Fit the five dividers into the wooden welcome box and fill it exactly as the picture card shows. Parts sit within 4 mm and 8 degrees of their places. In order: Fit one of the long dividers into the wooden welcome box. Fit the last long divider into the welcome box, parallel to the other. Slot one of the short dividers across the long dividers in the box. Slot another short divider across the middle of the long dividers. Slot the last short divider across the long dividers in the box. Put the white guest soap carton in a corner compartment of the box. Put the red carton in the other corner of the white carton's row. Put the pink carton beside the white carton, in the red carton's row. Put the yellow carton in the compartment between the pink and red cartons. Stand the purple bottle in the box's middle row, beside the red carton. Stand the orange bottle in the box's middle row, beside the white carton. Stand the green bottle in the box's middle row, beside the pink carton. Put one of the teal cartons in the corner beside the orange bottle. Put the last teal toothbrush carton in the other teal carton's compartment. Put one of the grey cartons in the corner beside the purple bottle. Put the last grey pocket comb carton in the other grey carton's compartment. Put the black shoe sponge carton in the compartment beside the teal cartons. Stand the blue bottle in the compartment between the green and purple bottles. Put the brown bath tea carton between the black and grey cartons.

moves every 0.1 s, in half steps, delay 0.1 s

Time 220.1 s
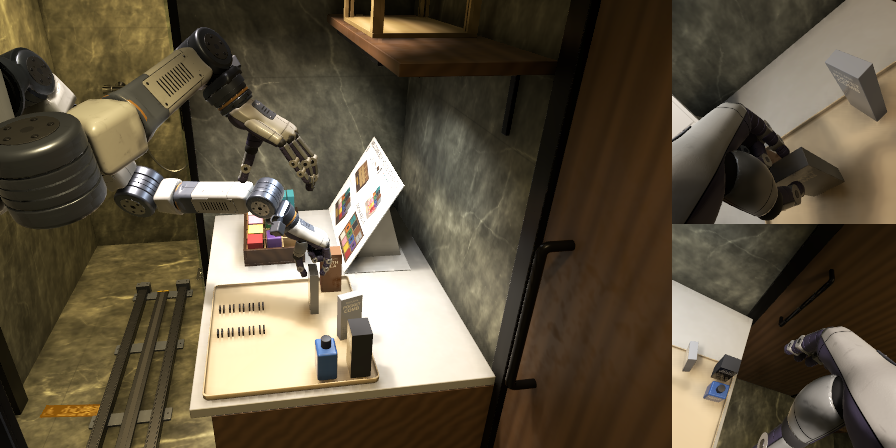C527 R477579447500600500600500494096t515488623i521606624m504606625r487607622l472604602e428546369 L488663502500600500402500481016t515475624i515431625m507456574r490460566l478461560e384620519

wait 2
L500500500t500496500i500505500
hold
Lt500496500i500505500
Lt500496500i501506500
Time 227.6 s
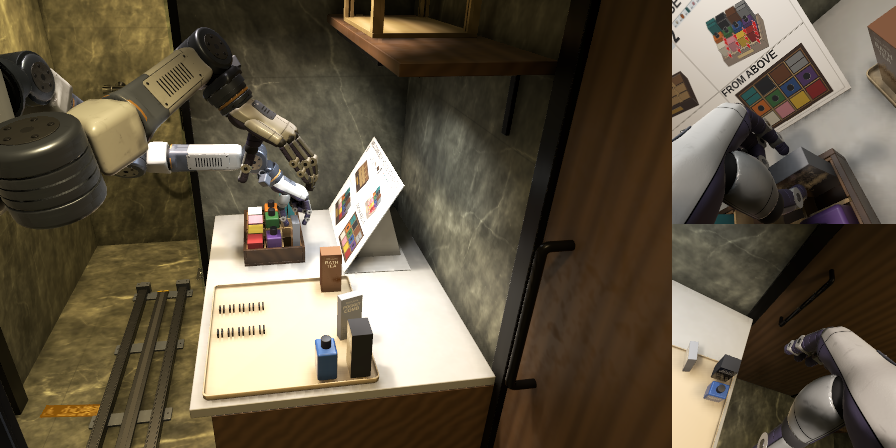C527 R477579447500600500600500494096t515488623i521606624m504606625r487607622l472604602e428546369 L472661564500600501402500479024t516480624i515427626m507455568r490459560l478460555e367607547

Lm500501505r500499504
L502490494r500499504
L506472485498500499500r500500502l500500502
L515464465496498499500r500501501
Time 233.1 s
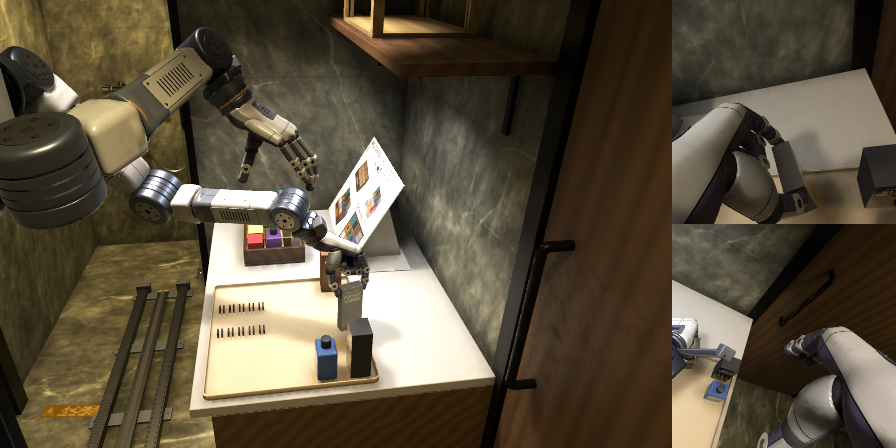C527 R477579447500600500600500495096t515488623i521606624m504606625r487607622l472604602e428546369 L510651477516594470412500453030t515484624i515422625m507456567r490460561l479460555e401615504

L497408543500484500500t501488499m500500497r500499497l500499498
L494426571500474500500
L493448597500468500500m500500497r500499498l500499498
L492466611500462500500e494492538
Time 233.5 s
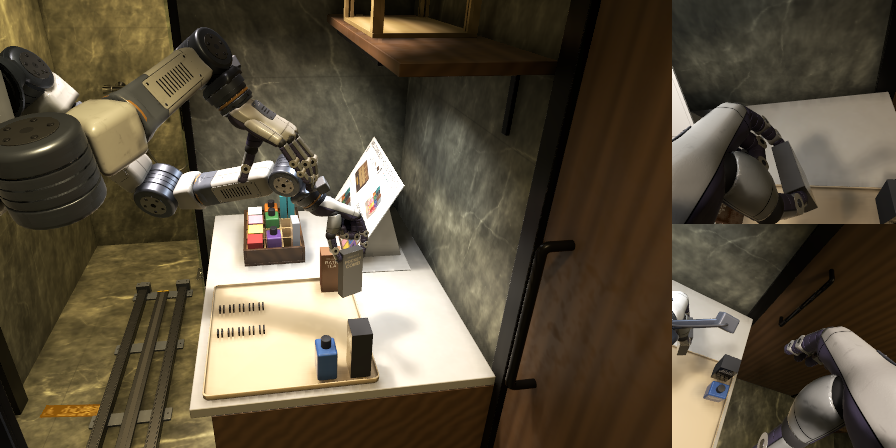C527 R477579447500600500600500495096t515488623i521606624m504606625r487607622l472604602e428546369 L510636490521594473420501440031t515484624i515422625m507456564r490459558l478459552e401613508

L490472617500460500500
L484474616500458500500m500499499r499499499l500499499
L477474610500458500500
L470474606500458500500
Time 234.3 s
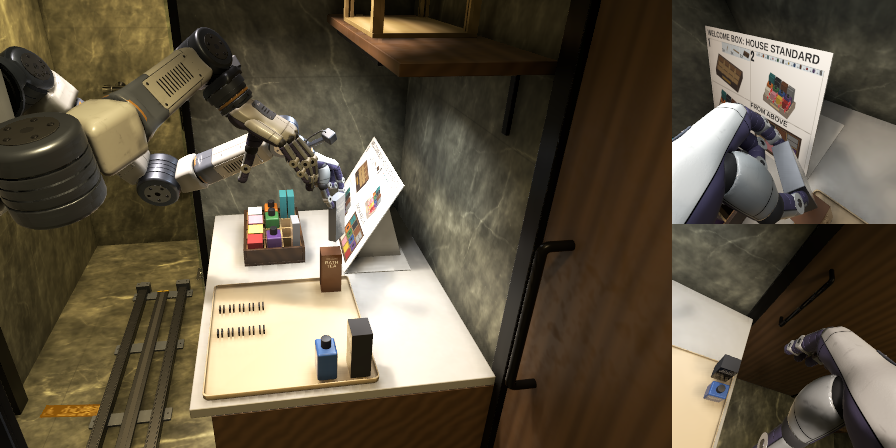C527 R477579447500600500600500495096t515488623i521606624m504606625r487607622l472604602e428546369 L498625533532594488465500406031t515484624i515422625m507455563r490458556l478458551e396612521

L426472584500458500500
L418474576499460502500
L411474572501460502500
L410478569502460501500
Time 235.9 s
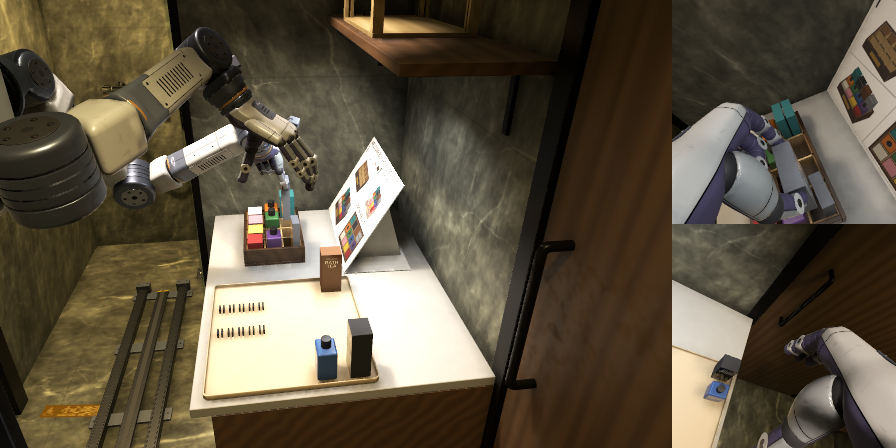C527 R477579447500600500600500494096t515488623i521606624m504606625r487607622l472604602e428546369 L465630563534594507520500402031t515484624i515422625m507455563r490458556l478458551e377619528

L497528497
L496546499
L500552500e483508495
L502560501
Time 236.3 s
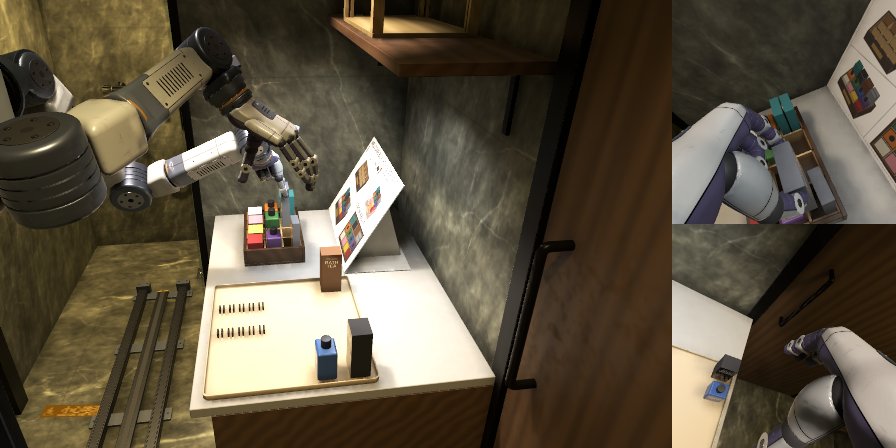C527 R477579447500600500600500495096t515488623i521606624m504606625r487607622l472604602e428546369 L464638563534594507520500402031t515484624i515422625m507455563r490458556l478458551e375620526

L502560501
L502552501
L501540498
L500522500
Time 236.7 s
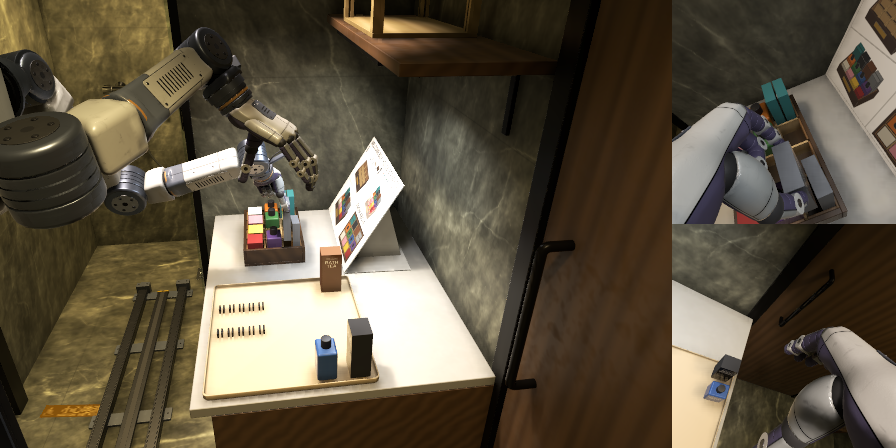C527 R477579447500600500600500495096t515488623i521606624m504606625r487607622l472604602e428546369 L465648563534594507520500402031t515484624i515422625m507455563r490458556l478458551e373622524

hold
Lt500487498i502512499r500499499
hold
hold
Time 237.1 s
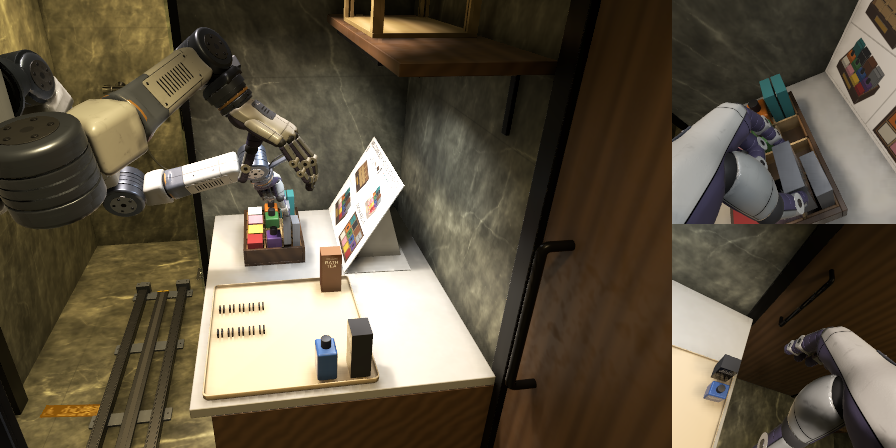C527 R477579447500600500600500495096t515488623i521606624m504606625r487607622l472604602e428546369 L465649563534594507520500402031t515484624i515422626m507455563r490457556l478458551e372622524

L500500500500502500500
hold
L500500500501504498500
L500500500501504498500
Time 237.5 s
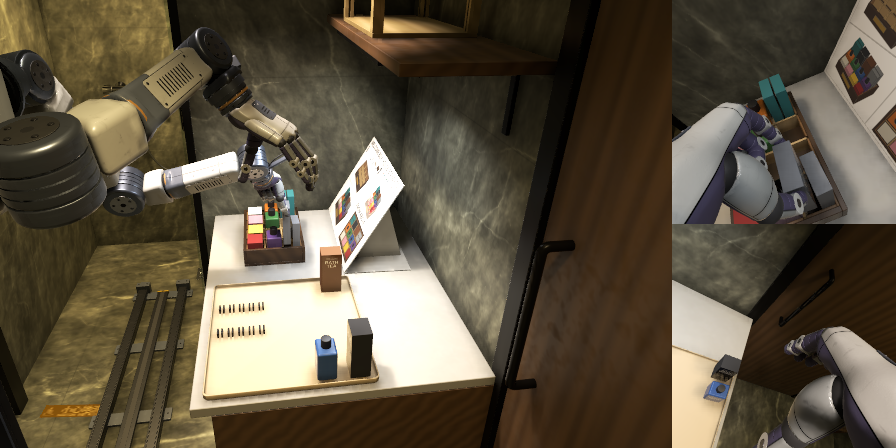C527 R477579447500600500600500494096t515488623i521606624m504606625r487607622l472604602e428546369 L465649563534594506518500402031t514484624i516422626m507455563r490457556l478458551e372622524

L500502500501504498500
L500502500499504498500
L500502500499504498500
L499500502501504498500
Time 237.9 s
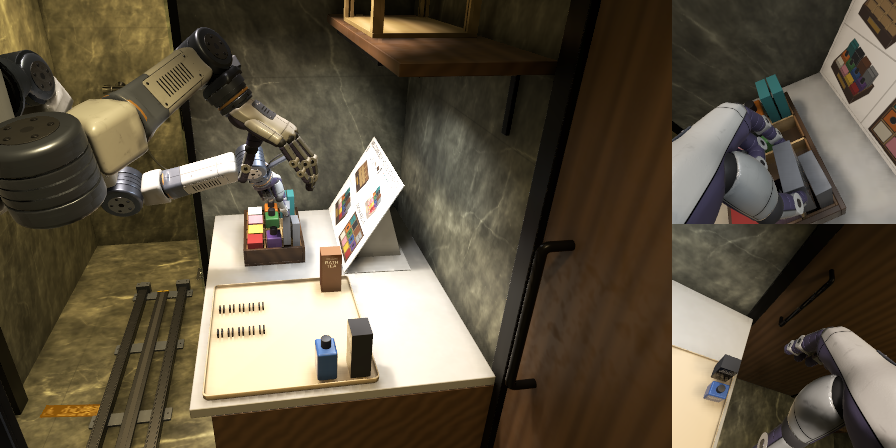C527 R477579447500600500600500494096t515488623i521606624m504606625r487607622l472604602e428546369 L465650563536593505516499401031t514484624i516422626m507455563r490457556l478458551e370622525

L498500501
L498502501501504498500t502488498i500512498
L500502500
L500502500501504498500
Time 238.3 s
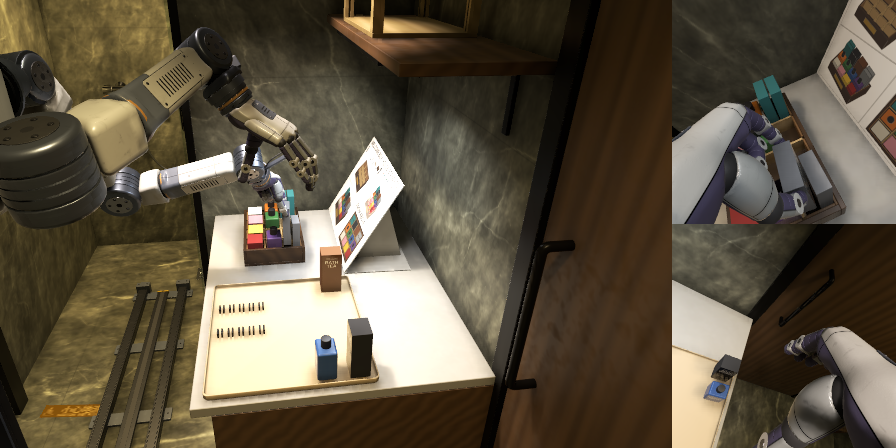C527 R477579447500600500600500495096t515488623i521606624m504606625r487607622l472604602e428546369 L465650563537593505513500401031t515484624i515422625m507455563r490457556l478458551e369623525

L500502500
L500506500500504500500
L500508500
L500512500
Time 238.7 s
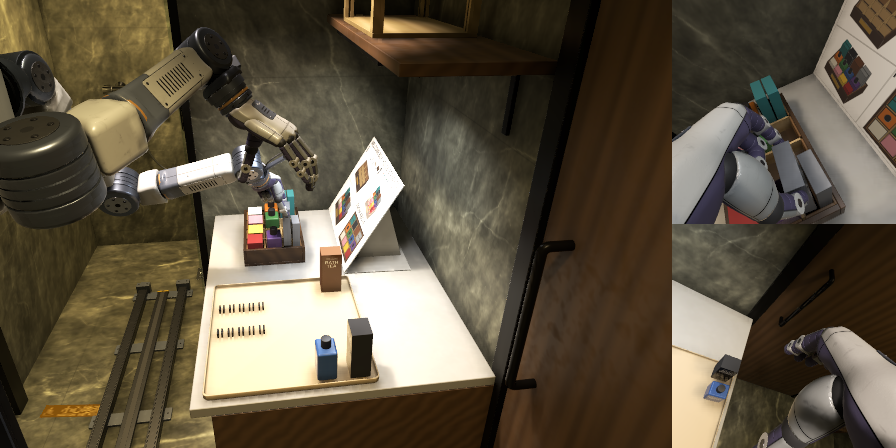C527 R477579447500600500600500494096t515488623i521606624m504606625r487607622l472604602e428546369 L465651563537593504511500401031t516484624i514422625m507455563r490457556l478458551e368623525

L500512500
L500512500
L500512500
L500512500
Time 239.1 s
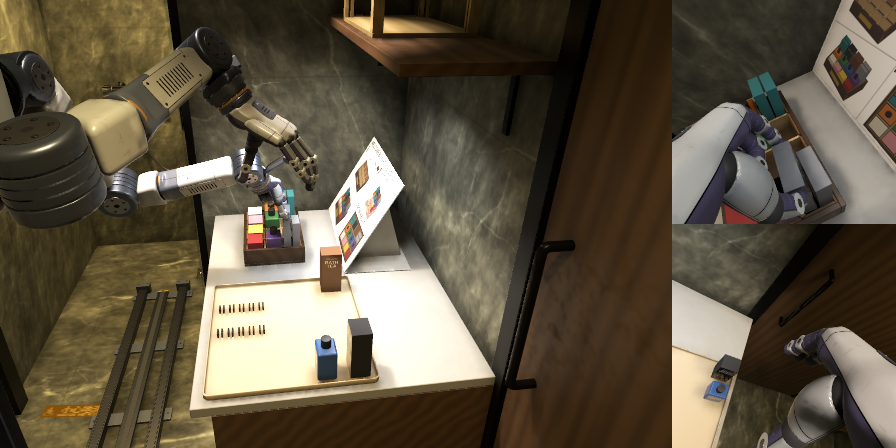C527 R477579447500600500600500494096t515488623i521606624m504606625r487607622l472604602e428546369 L465653563537593504511500401031t516484624i514422625m507455563r490457556l478458551e368623525

L500510500
L500510500
L500512500
L500512500
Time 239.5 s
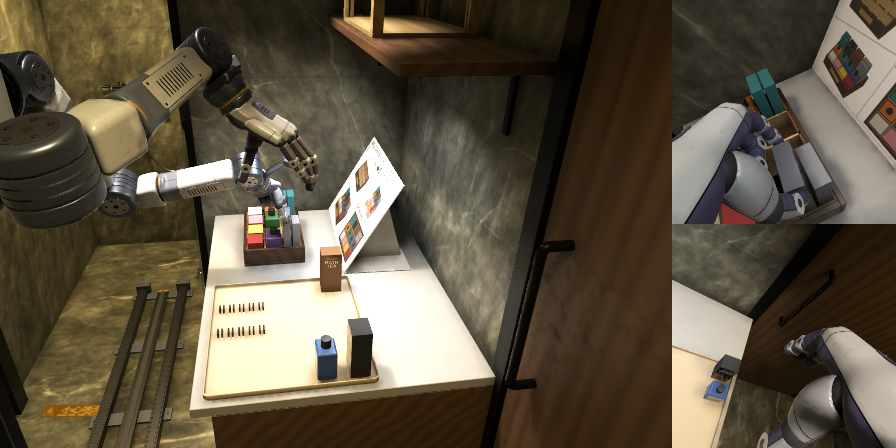C527 R477579447500600500600500494096t515488623i521606624m504606625r487607622l472604602e428546369 L465656563537593504511500401031t516484624i514422625m507455563r490457556l478458551e368623524

L498512499
L498512499
L500512500t500488499
L500512500e497500503
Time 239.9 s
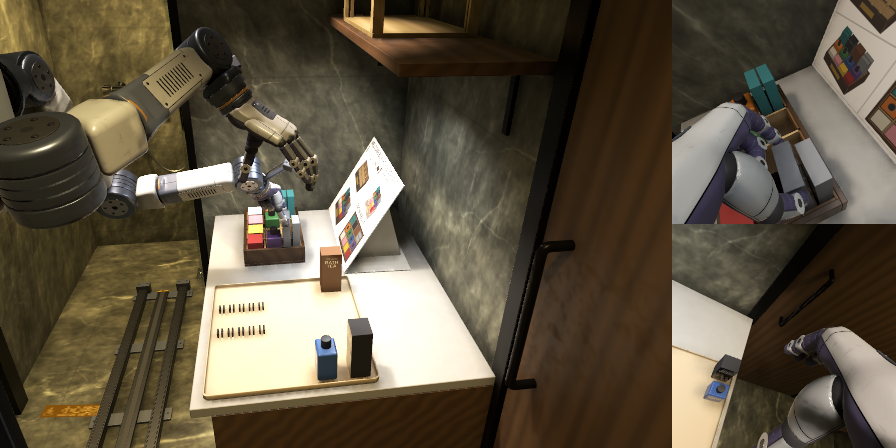C527 R477579447500600500600500495096t515488623i521606624m504606625r487607622l472604602e428546369 L465658563537593504511500401031t516484624i514422625m507455563r490457556l478458551e367624524

L500512500e497500505
L500512500
L500510500
L500510500
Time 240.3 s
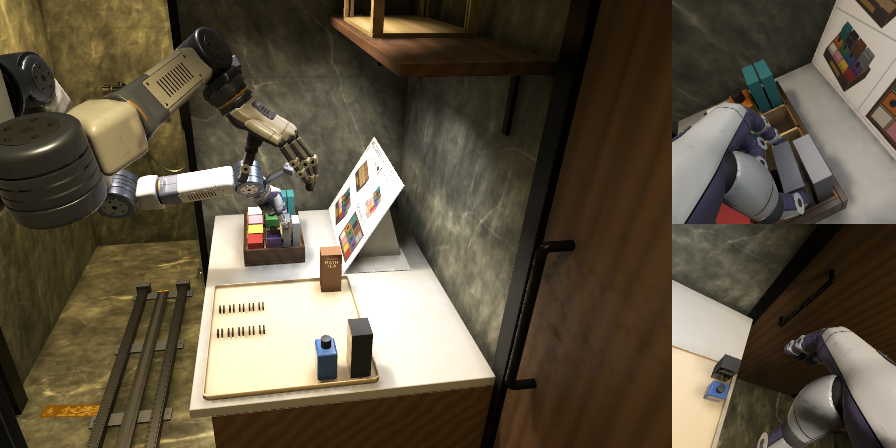C527 R477579447500600500600500495096t515488623i521606624m504606625r487607622l472604602e428546369 L465660563537593504511500401031t515484625i514422625m507455563r490457556l478458551e367624524

L500508500
hold
hold
Lt499490498i501509499
L500502500t500497500i501503500
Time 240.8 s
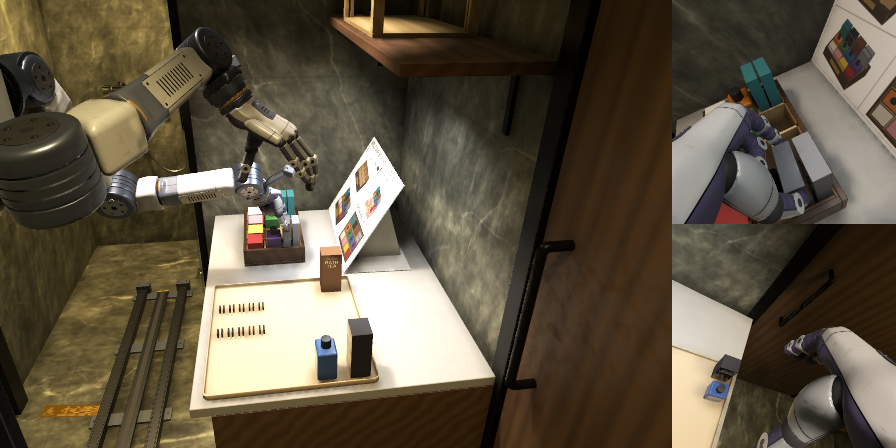C527 R477579447500600500600500494096t515488623i521606624m504606625r487607622l472604602e428546369 L465661563537593504511500401031t515484625i514422625m507455563r490457556l478458551e367624524

Lt500501500i500499500
Lt501503500i500497500
Lt500505500i499495500
Lt500506500i500494500m500501505r500502504l501502503
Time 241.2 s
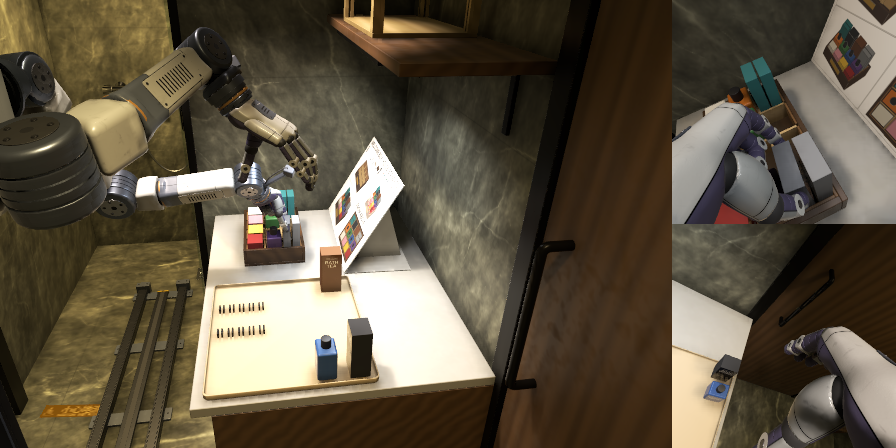C527 R477579447500600500600500495096t515488623i521606624m504606625r487607622l472604602e428546369 L465661563537593504511500401035t515487624i515419625m507455563r490457556l478458551e367624524

Lt500504500i501497500m500501506r500501504l500501503
Li501499500m500500506r500502507l500501504
L498496499m500500506l500501502
L498476499m500500505r500500504l501503504
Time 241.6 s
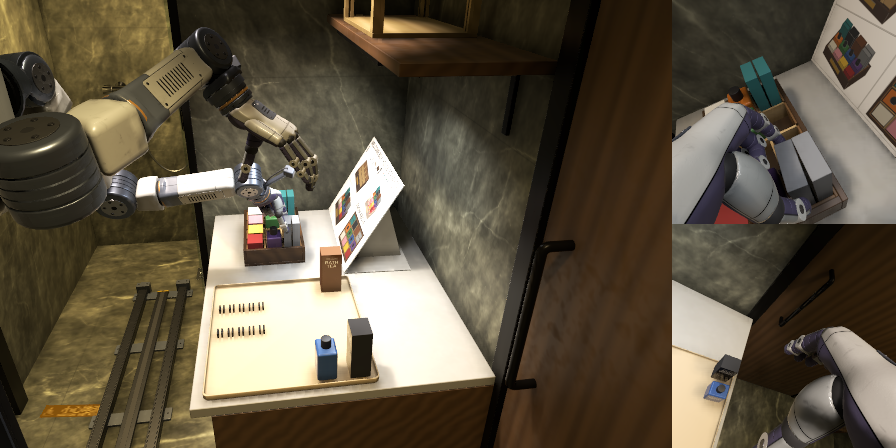C527 R477579447500600500600500494096t515488623i521606624m504606625r487607622l472604602e428546369 L465662563537593504511500401041t515491624i515415625m507456569r490459561l478459554e367624524

L500450500t500499500m500501504r500500502l501502503
L502420499r500500502l501501503
L504406491500504500500m500500501r500500502e514486518
L517410467501512502500e521484516
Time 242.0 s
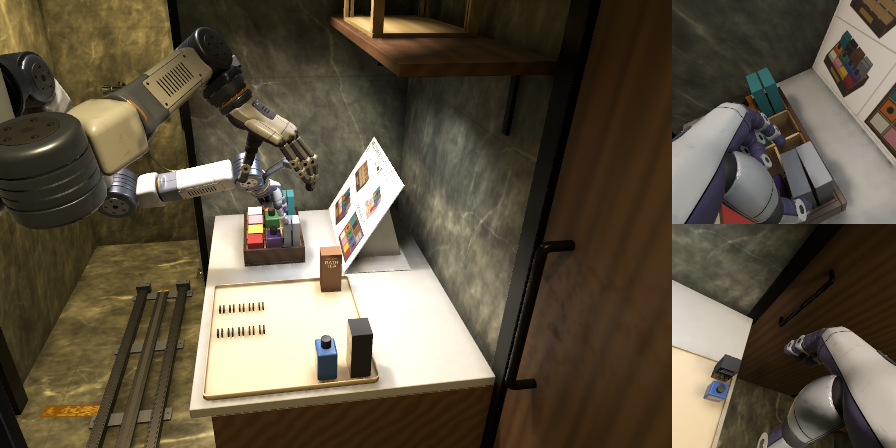C527 R477579447500600500600500495096t515488623i521606624m504606625r487607622l472604602e428546369 L465650563537593504511500401040t515491624i515415625m507457574r490460565l479462558e368623526

L528432439503522505500r500500501l500499501
L539466415506532508500
L547490401506538508500
L548506395506540510500
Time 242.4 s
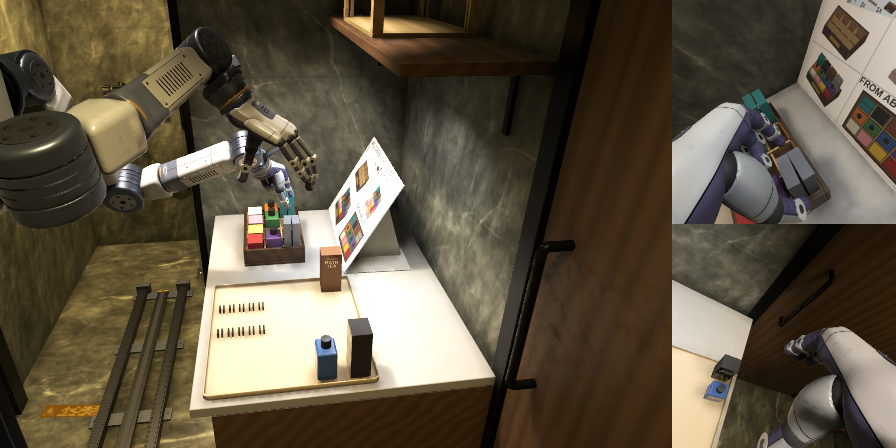C527 R477579447500600500600500494096t515488623i521606624m504606625r487607622l472604602e428546369 L470639550534594501494503400040t515491624i515415625m507456574r490460566l479461559e374621525

L548510395506540510500e532500481
L548510395506538508500e534498482
L548510395506540508500
L548510395506540508500
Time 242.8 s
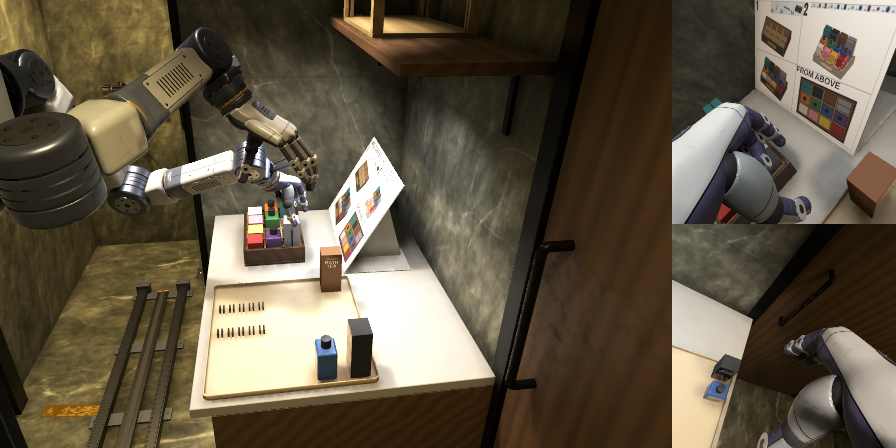C527 R477579447500600500600500494096t515488623i521606624m504606625r487607622l472604602e428546369 L480641529528596497468506406040t515491624i515415625m507456574r490460566l479461559e380621521

L548510395506540510500
L548508395506538508500
L548510395506540508500
L546510394506540508500
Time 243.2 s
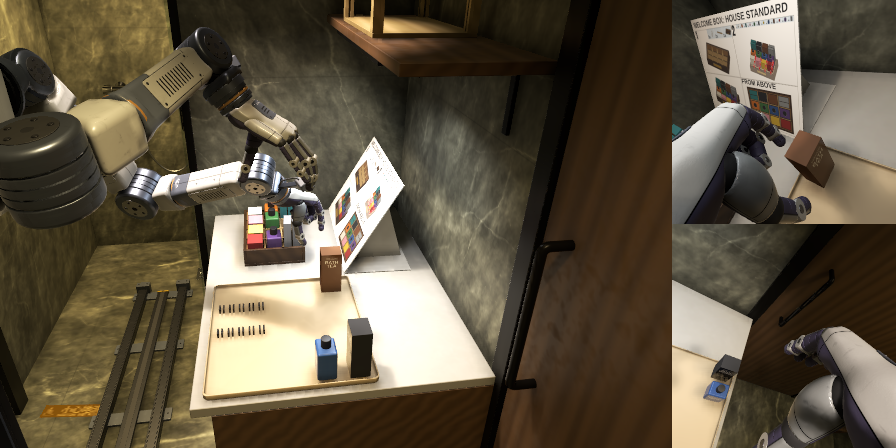C527 R477579447500600500600500494096t515488623i521606624m504606625r487607622l472604602e428546369 L489643508520598495443507418040t515491624i515415625m507456574r490460566l479461559e389620514

L548510395506540510500e549480463
L549508393506538508500e552478460
L548508397506538508500
L546510394506540508500
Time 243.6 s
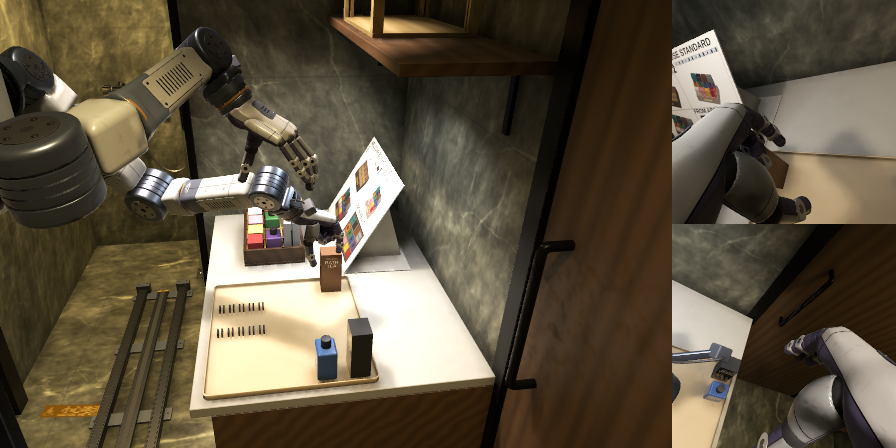C527 R477579447500600500600500494096t515488623i521606624m504606625r487607622l472604602e428546369 L498645487513599495423507437040t515491624i515415625m507456574r490460566l479461559e399616505

L549510393506540508500
L549510393506540508500
L546510394506538508500
L545514400506536508500
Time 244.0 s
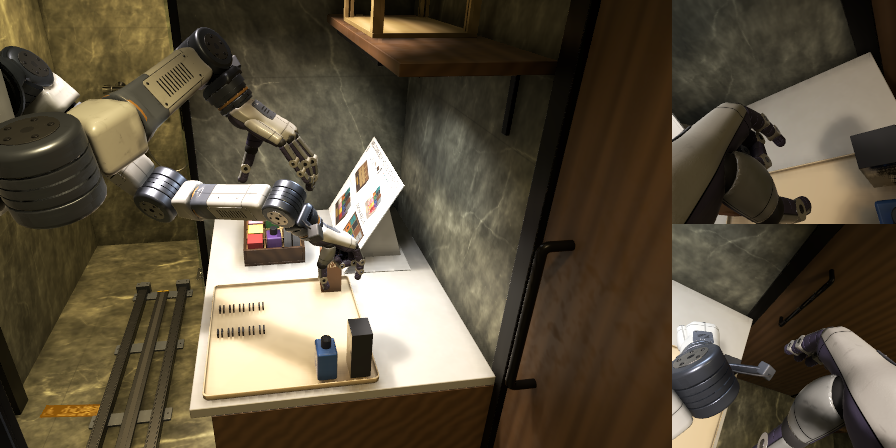C527 R477579447500600500600500494096t515488623i521606624m504606625r487607622l472604602e428546369 L508647466505600497408504461040t515491624i515415625m507456574r490460566l479461559e410609493

L540520411504532507500
L526530439503522505500
L512538468501512502500
L504528491
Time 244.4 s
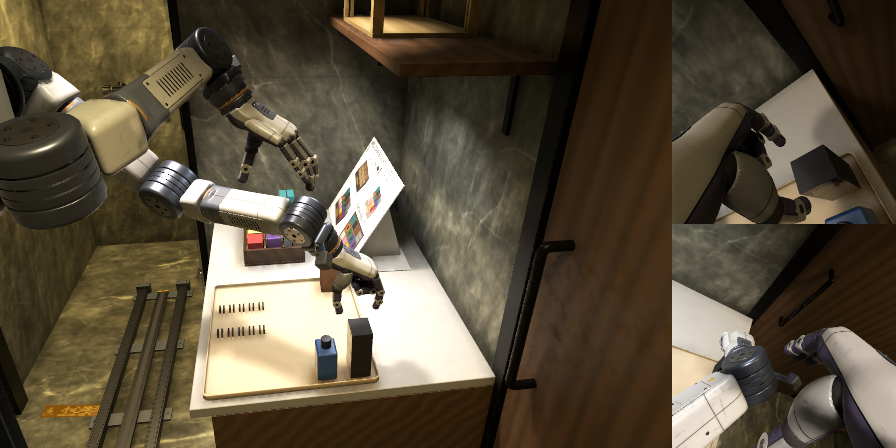C527 R477579447500600500600500494096t515488623i521606624m504606625r487607622l472604602e428546369 L514652450500600500402500479040t515491624i515415625m507456574r490460566l479461559e416602483

L500512500
L499502502
hold
hold
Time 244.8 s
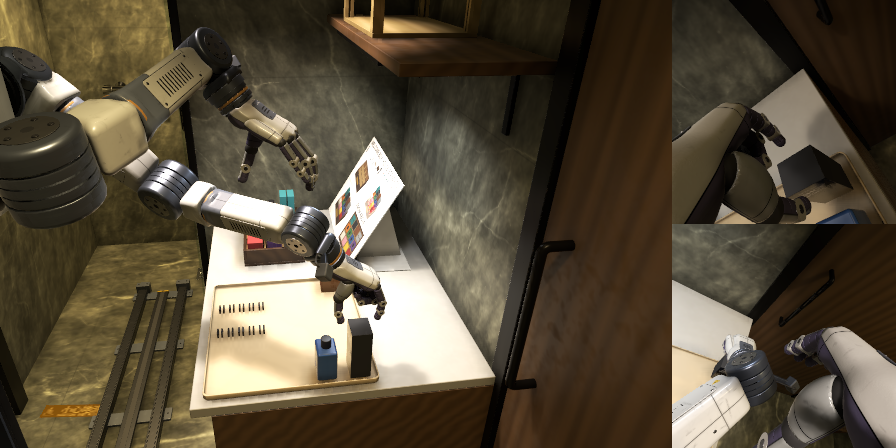C527 R477579447500600500600500495096t515488623i521606624m504606625r487607622l472604602e428546369 L515654450500600500402500480040t515491624i515415625m507456574r490460566l479461559e416602482

L504512501t500499500i500502500
L506524502t500494500i500506500m500500499r500500499l500500499
L506532502t500499500i500501500m500500501r500501500l500500501
L502530501t500495500i500505500m500500499r500500499l501500500
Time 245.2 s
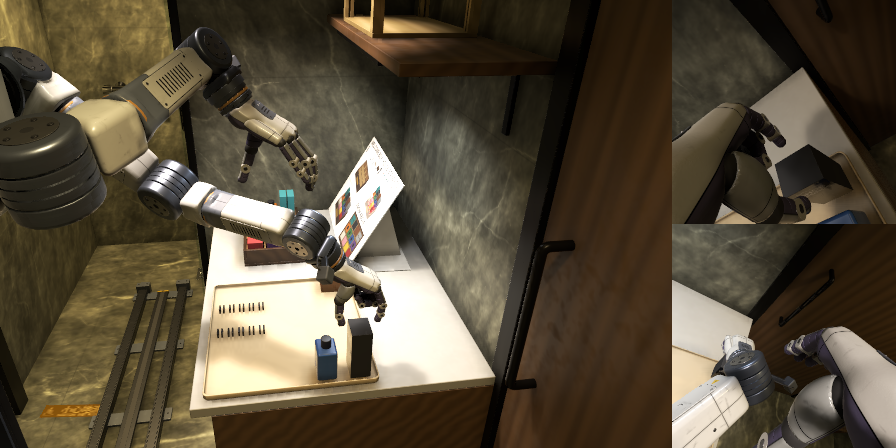C527 R477579447500600500600500494096t515488623i521606624m504606625r487607622l472604602e428546369 L515657450500600500402500480035t516488624i515419625m507456573r490460566l478461559e416601481

L500526500t500499500i500501500m500500501r500500501l500500501
L500522500t500497500i500505500m499500500r500499500l501500500
L500516500t499500500i500499500m500500501
L500506500i500499500
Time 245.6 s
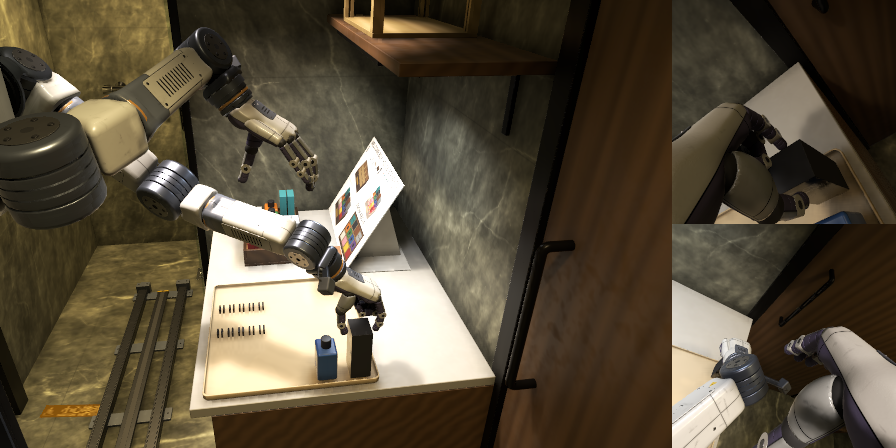C527 R477579447500600500600500494096t515488623i521606624m504606625r487607622l472604602e428546369 L515662450500600500402500480032t515486624i515422625m506456574r490460566l479461560e416601479

Lt500501500
hold
hold
Lt500495500i500505500
hold
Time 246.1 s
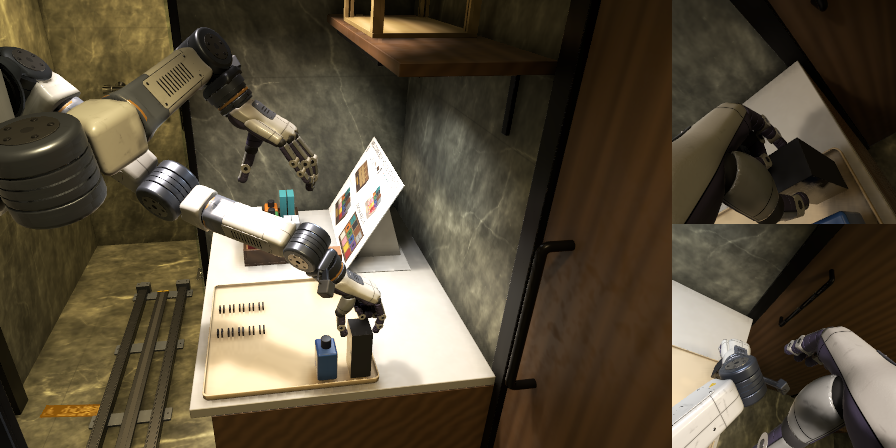C527 R477579447500600500600500495096t515488623i521606624m504606625r487607622l472604602e428546369 L515663450500600500402500480032t515486625i515421625m507456574r490459566l479461560e416601480

Lt500495500i500505500
Lt500496500i500505500
Lt500496500i500505500
Lt500499500i500502500
Lt500494499i500505499m500500499r500500499l500500499
Lt501490498i501509498m500500497r500500497l500500497
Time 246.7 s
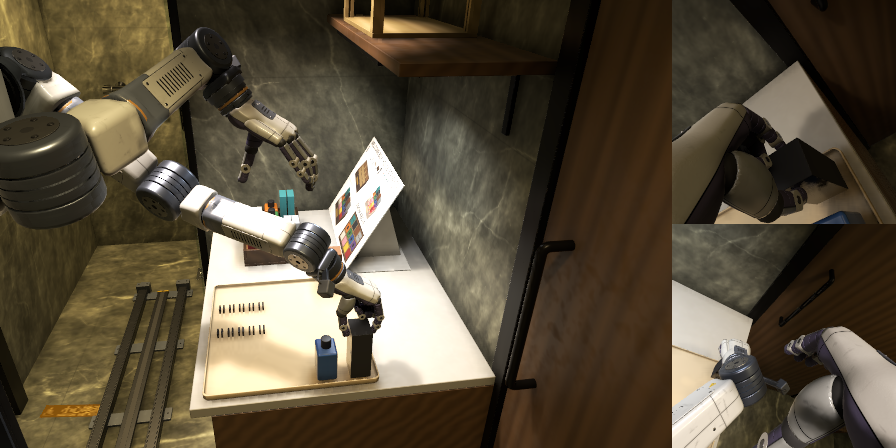C527 R477579447500600500600500494096t515488623i521606624m504606625r487607622l472604602e428546369 L515663450500600500402500480025t515481625i515426626m507456574r490459566l479461559e416601480

L500488500t501488498i501511498
L500464500t501487498i502512498m500500497r500500497
L499438504i501512498m500500497r500500497l501500498
L497418510t500488498m500500497l501499498e502500533
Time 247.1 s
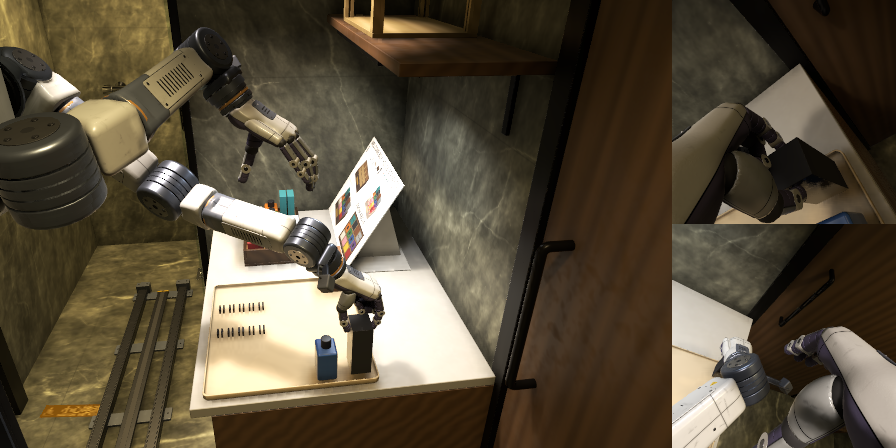C527 R477579447500600500600500495096t515488623i521606624m504606625r487607622l472604602e428546369 L515657450500600500402500480023t515480624i515427625m507456570r490460562l479461556e416602482

L491414527m500500497r500500497l500499498e498502547
L482420553500502500500m500500497r500500497l500500498
L471440579
L464458598m500500497r500499497l500500498
